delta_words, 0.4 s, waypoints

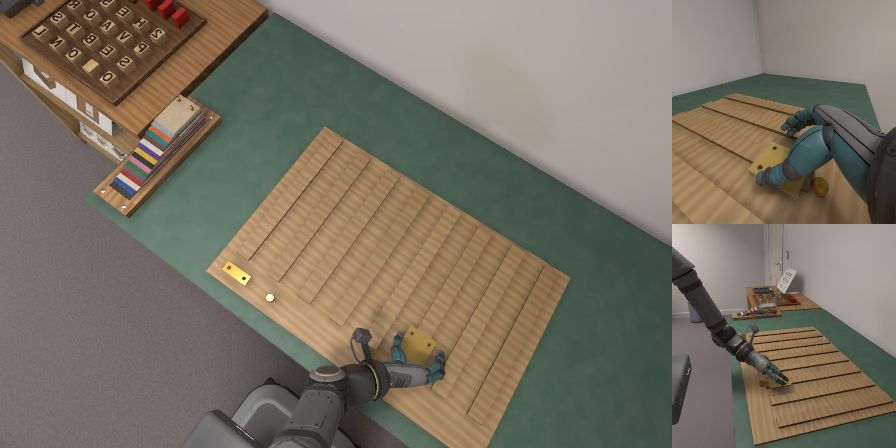R 185 808 56, 40 69 61, 88 -10 -46, 65, tips 13 0 105, 18 78 105, 4 79 105. Base. Camera 1702, 4 94 34, 100 -4 0

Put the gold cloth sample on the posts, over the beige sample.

R left 2 away 2 tipaway 0 open 1t500499500i500500500m500500500 B500499500
